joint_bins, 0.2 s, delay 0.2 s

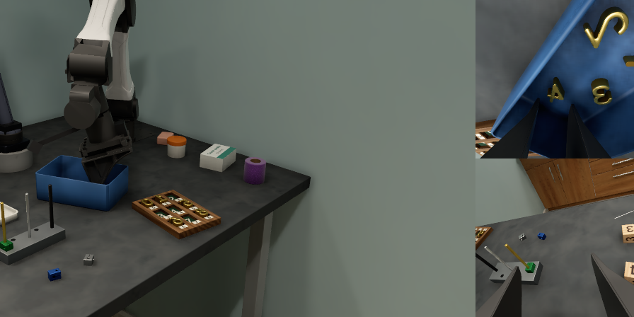R joints -64 -34 163 37 21 115, 277 -351 121, 87 34 -36, 28 -94 -19, 75. L joints 55 21 98 62 107 100, 278 6 39, 24 17 -96, -71 70 -5, 32. Camera 1101 -744 553, -50 78 -37, 82 56 8

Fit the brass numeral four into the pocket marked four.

128 128 128 128 128 128 255 128 128 129 127 129 128 110
